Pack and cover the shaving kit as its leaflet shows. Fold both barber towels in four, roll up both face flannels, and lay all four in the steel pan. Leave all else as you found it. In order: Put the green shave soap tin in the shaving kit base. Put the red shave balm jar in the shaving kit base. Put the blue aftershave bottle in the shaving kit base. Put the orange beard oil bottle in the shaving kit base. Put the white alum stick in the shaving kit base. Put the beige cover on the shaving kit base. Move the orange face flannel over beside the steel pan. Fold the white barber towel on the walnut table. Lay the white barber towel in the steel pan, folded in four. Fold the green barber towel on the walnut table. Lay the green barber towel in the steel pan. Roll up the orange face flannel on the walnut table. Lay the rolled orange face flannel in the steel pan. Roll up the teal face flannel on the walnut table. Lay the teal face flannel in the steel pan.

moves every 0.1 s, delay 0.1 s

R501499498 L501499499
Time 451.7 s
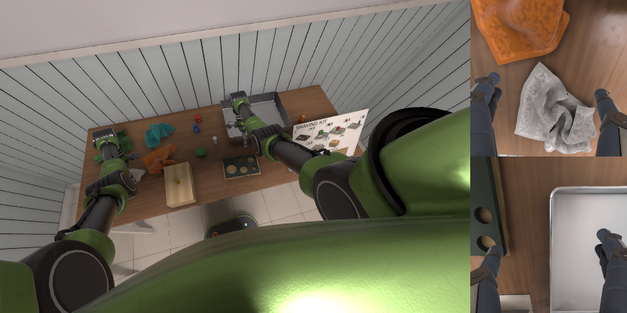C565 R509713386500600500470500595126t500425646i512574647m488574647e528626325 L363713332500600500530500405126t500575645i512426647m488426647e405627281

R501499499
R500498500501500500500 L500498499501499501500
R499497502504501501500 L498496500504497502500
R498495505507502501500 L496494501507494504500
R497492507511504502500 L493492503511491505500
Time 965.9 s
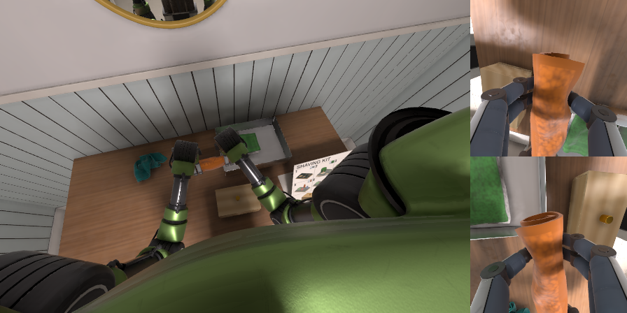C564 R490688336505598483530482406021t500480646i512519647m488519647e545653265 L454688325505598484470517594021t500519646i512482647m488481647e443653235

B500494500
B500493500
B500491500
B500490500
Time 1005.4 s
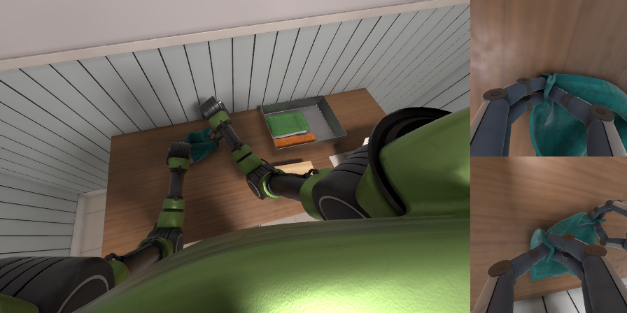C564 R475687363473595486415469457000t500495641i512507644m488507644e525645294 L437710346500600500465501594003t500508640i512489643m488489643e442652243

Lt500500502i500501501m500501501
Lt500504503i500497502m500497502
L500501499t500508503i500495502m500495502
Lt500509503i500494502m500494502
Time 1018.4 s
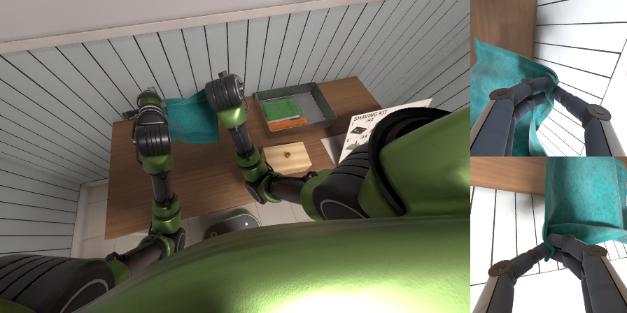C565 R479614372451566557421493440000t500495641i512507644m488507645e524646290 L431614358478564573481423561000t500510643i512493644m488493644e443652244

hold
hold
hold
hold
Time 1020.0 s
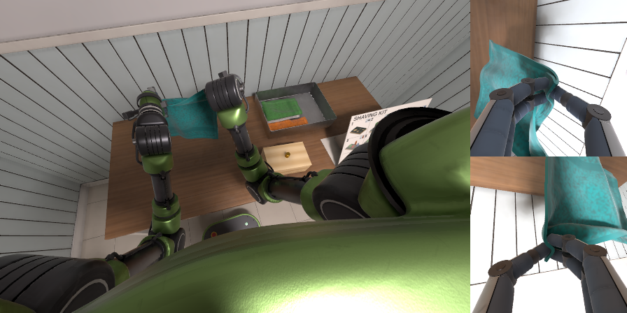C564 R479613372451565557421493440000t500495641i512507644m488507645e524646291 L432613358478564573481423561000t500510643i512493644m488493644e443652245

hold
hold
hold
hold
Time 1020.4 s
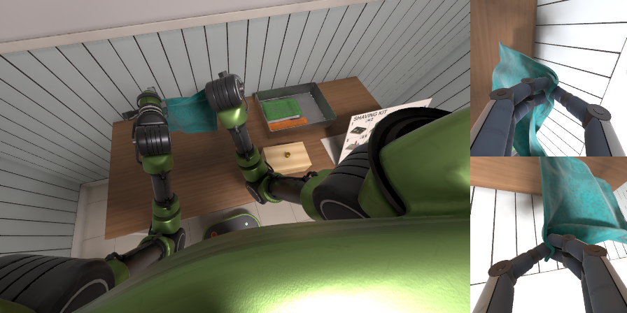C564 R479613372451565557421493440000t500495641i512507644m488507645e524646291 L432614358478564573481423561000t500510643i512493644m488493644e443652245

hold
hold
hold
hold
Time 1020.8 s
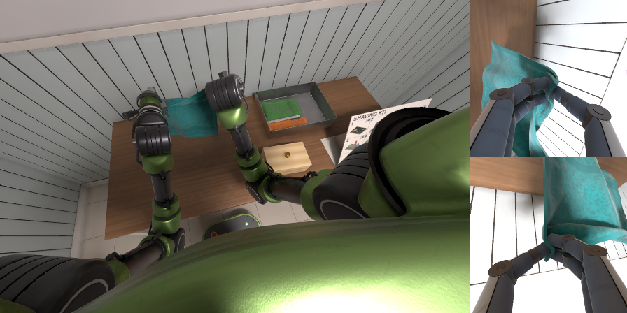C564 R479613372451565557421493440000t500495641i512507644m488507645e524646291 L432613358478564573481423561000t500510643i512493644m488493644e443652245

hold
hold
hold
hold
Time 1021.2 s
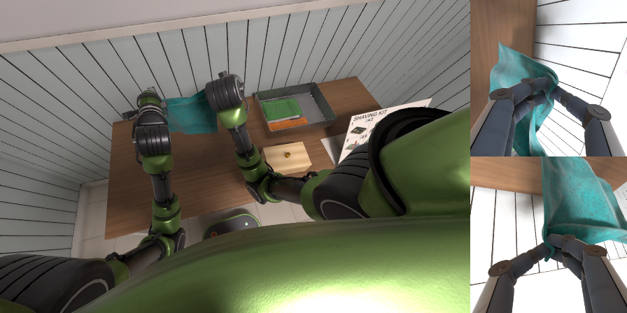C564 R479613372451565557421493440000t500495641i512507644m488507645e524646291 L432614358478564573481423561000t500510643i512493644m488493644e443652245

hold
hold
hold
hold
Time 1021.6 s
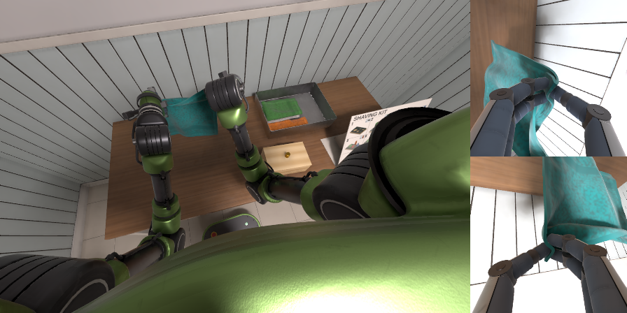C564 R479613372451565557421493440000t500495641i512507644m488507645e524646291 L432614358478564573481423561000t500510643i512493644m488493644e443652245

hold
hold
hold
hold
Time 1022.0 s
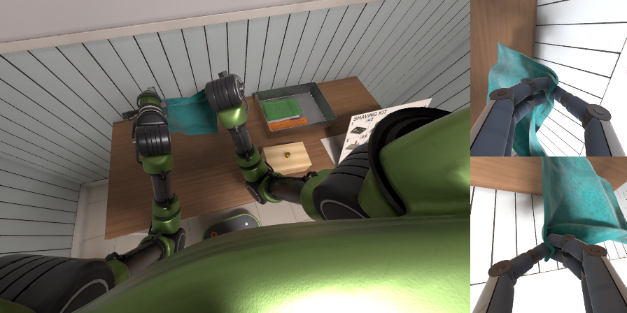C564 R479613372451565557421493440000t500495641i512507644m488507645e524646291 L432614358478564573481423561000t500510643i512492644m488493644e443652245

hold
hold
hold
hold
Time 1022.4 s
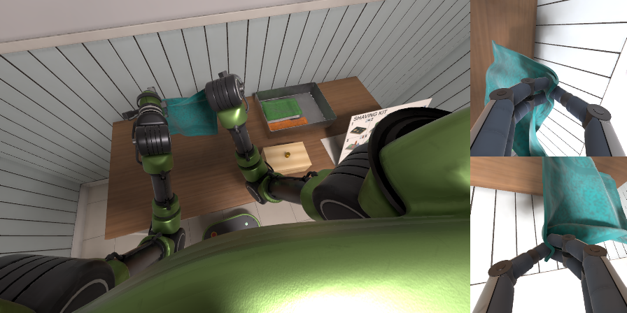C564 R479613372451565557421493440000t500495641i512507644m488507645e524646291 L432614358478564573481423561000t500510643i512493644m488493644e443652245

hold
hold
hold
R500499500500499500500 L500499500
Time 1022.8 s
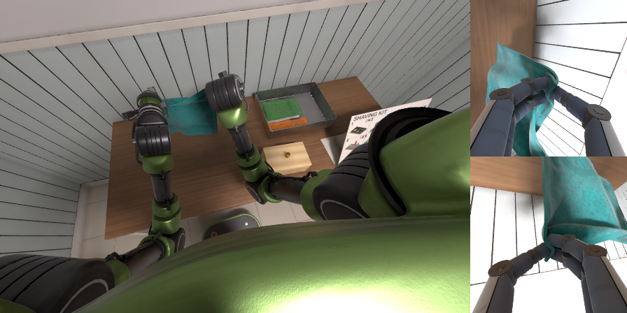C564 R479613372451565557421493440000t500495641i512507644m488507645e524646291 L432614358478564573481423561000t500510643i512493644m488493644e443652245

R500500503500497499500 L499500503499500500500
R498501509500494498500 L497502509497500499500
R497502515500490496500 L495503516494500498500
R495504522499486495500 L493505524492500497500
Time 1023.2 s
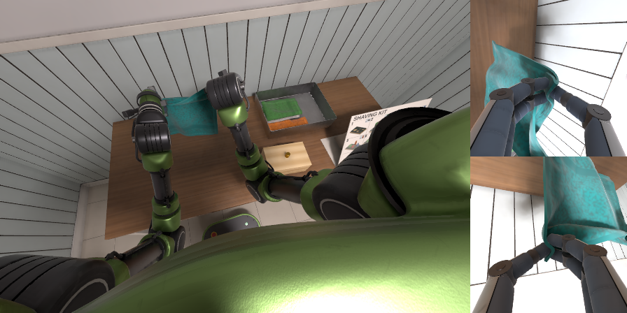C564 R478614374449566554424494435000t500495641i512507644m488507645e524645293 L431614360478566572480425563000t500510643i512492644m488493644e443651248

R494505527499482494500 L492506530490500497500
R494505530499480493500 L491507533489499497500
R493505531499479493500 L491507534489499497500
R493505531499479493500 L490508534489500497500
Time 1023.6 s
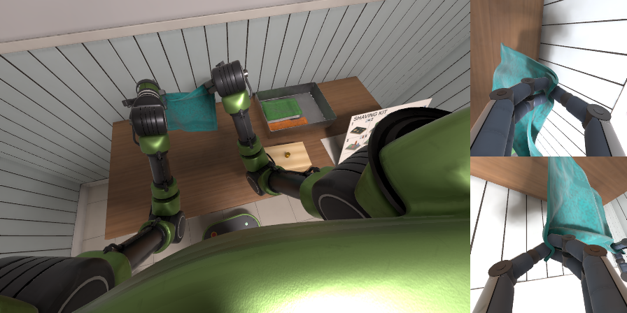C564 R476616382445571544436498423000t500495641i512507644m488507645e524644297 L428617369480574565478432570000t500510643i512492644m488493644e443649257

R493505531499479493500 L490509533489500496500
R494506531501479494500 L490512532489500496500
R494508530502479494500 L491515531488500496500
R495512529504479495500 L491519529488500496500
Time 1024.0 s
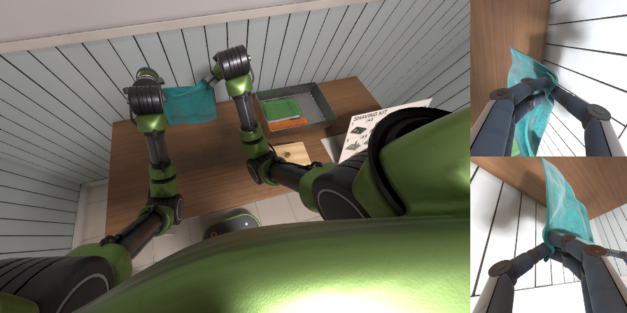C564 R473618393441576529458502409000t500495641i512507644m488507645e525639307 L425621380483583553475444579000t500510643i512492645m488492644e441643272

R495515527506479496500 L492521527488500496500
R496518526507479497500 L493523525488500496500
R496519524508479497500 L494523521488500496500
R497519520507480497500 L497523512489500497500
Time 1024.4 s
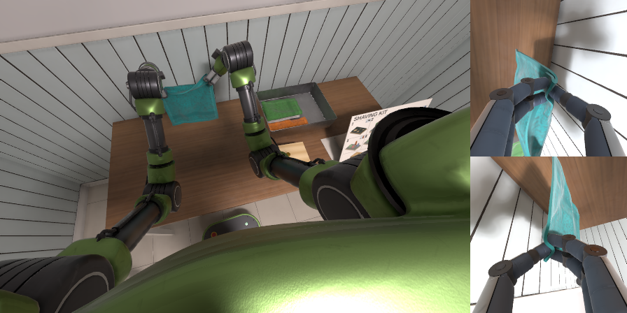C565 R472624401440577519480509402000t500495641i512507644m488507644e527637311 L423628388487590542473456586000t500509643i512492645m488492644e439638281

R498520514506482497500m500489495 L500523502490500497500
R502521503505484498500 L503523490491500497500
R505523491503487498500 L506523481492500497500i500512495
R508524481501489498500 L507524475493500498500
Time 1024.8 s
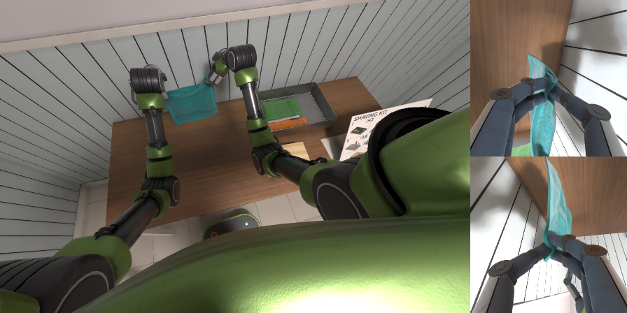C565 R471630404439578513497514401000t500495641i512507644m488506645e529637312 L423635388490594533472466590000t500509643i512492645m488492644e439636282

R509524474500491497500 L509524473493500498500
R510524471499492497500 L509524472494500498500m500512495
R510524470499493497500 L509524472494500498500
R510525469498494497500 L508524472494500498500
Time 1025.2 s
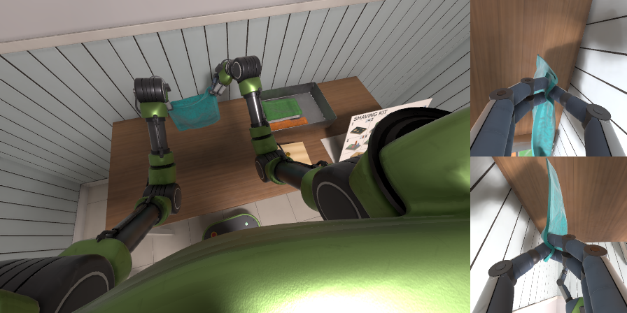C564 R474639396441580506508514401000t500495641i512507644m488506645e533642305 L426644379492596525471474592000t500509643i512492645m488492645e440641276

R510525469497495498500 L508524472494500498500
R510525469497496498500 L508524471494500498500
R510525469496498498500 L509524471495500498500
R510525469496498498500 L509523471495500499500
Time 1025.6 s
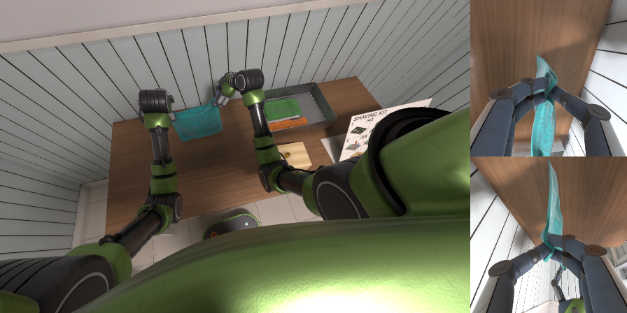C564 R478647386442582501513511401000t500495641i512507644m488506645e536646297 L428652371494598519471480593000t500509643i512492645m488492645e440644269

R509526469496499498500 L509524471495500499500
R509526469496499499500 L509524472495500499500
R509526469496499499500 L509524472496500498500
R510525469496499499500 L509524472496500498500
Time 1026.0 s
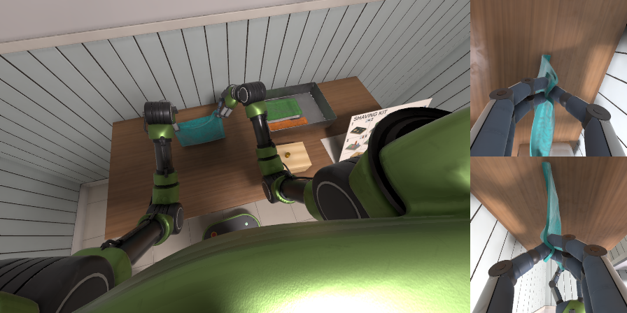C564 R480655377444582497514506401000t500495641i512507644m488506645e539649288 L431659362495599514470485594000t500509643i512491645m488492645e441648261

R510525470496499498500 L509524471496500498500
R510526470496499498500 L509524472496500499500
R509526470496499498500 L508524472496500499500
R509527470496499499500 L508525472496500499500
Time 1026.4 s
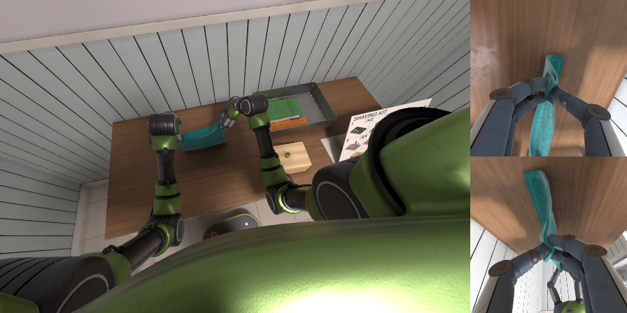C564 R483662369445583493515502401000t500495641i512507644m488506645e541651281 L434666355497599511470489595000t500509643i512491645m488492645e442650255

R509526470496499499500 L508525472496500499500
R510526470496499499500 L509525472496500499500
R510527470496500499500 L509525472497500499500
R509527470497500499500 L509525472497500499500
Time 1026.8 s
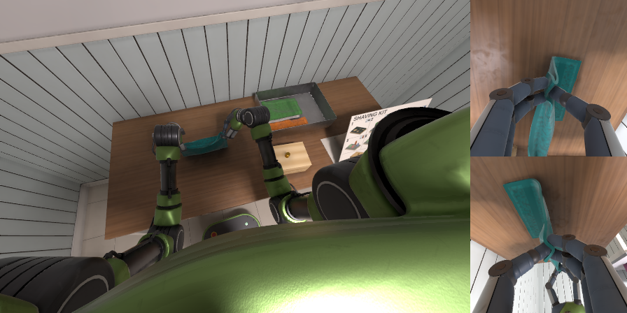C564 R486672359446584489516497401000t500495641i512507644m488506645e545653270 L437675345498600506470494595000t500509643i512491645m488492645e442652244

R509527470497500499500 L508525472497500499500
R509527469497500499500 L508525472497500499500
R509527470497500499500 L508525472497500499500
R509527470497500499500 L509526472497500499500
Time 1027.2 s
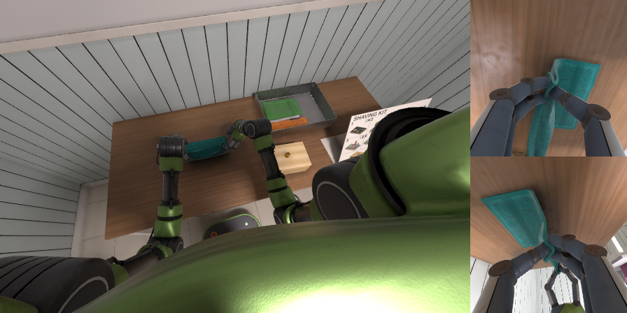C564 R489679351447584487516494401000t500495641i512507644m488506645e547653263 L439682338499600503470497595000t500509643i512491645m488492645e442653238

R509527470497500499500 L509526473497500499500
R509527471 L509526473
R510528471 L508526474
R510528471499500499500 L508527473
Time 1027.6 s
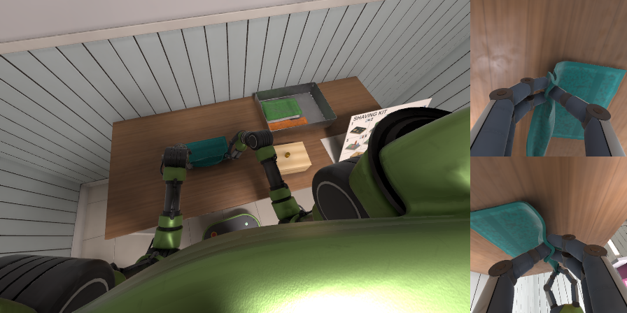C564 R492689341448584484516491402000t500495641i512507644m488506645e551652251 L442692329500600500470500595000t500508643i512491645m488492645e442653227

R510528471 L508527473
R509527471 L508526473
R509526471 L508525474
R508523473 L508523476
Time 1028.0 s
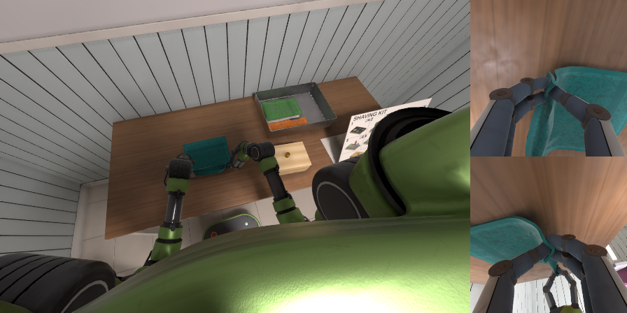C564 R494697333448584484516491402000t500495641i512507644m488506645e554651245 L444699322500600500470500595000t500508643i512491645m488492645e441653220

R507520475 L507519478
R506514481 L505514483
R504509487 L503509489
L502504494
